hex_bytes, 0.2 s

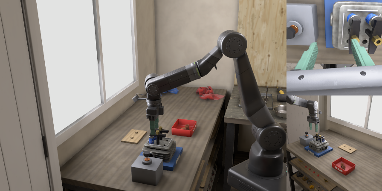R 32 592 1284, 0 100 0, 25 0 97, 62. Base. Camera 785, -1 31 95, 100 4 0

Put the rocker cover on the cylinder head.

81B73E82D8038032E26F9800800800
